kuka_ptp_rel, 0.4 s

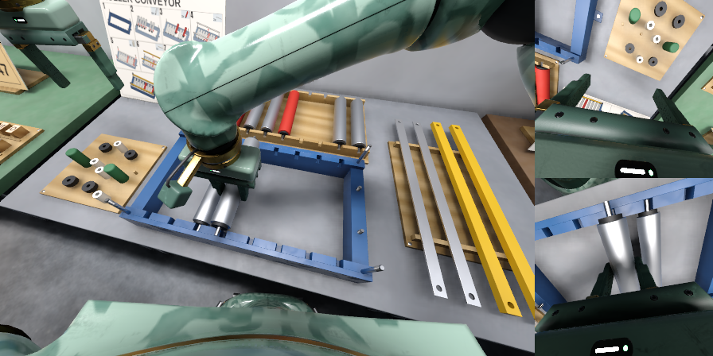R joints 130 -4 -104 105 135 -83 136, 370 82 86, 0 0 -100, 18 98 0, 37. L joints 133 57 -104 83 148 -127 69, 557 398 196, 0 0 -100, 1 100 0, 110. Torso joints 191. Base. Head 3 57. Camera 205 4 401, 54 3 -84, 5 -100 0

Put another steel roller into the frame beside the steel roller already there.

R: PTP_REL {A1 -0.38, A2 -0.02, A3 -0.18, A4 0.47, A5 -1.21, A6 0.64, A7 -0.02}
R: GRIP(0.3)
L: PTP_REL {A1 -0.03, A2 0.03, A3 0.01, A4 -0.03, A5 -0.02, A6 0.01, A7 -0.06}
